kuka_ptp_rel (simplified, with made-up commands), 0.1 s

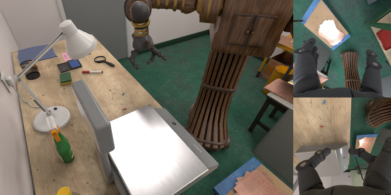R joints 8 88 111 -85 92 66, 446 -480 237, 7 10 -99, -71 70 2, 43, tips 0 -39 137, 23 103 129, 0 23 131, -23 103 129. L joints 53 0 62 0 -114 90, 699 237 114, 0 0 -100, 0 -100 0, 126, tips 0 76 145, 23 -74 147, 0 -74 147, -23 -74 147. Torso joints 764. Camera 1175 -306 708, -73 -16 -67, -23 97 1

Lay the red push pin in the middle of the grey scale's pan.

R: PTP_REL {A1 0.79, A2 -3.50, A3 -1.35, A4 -3.13, A5 1.91, A6 -5.31}
R: GRIP(30.9)
R: SET_thumb({thumb_x 0.0, thumb_y 1.4, thumb_z -0.2})
R: SET_middle({middle_x 0.0, middle_y -1.9, middle_z 0.2})
L: PTP_REL {A1 -0.16, A2 0.09, A3 0.10, A4 0.11, A5 0.08, A6 -0.03}
SET_torso({t1 1.3})
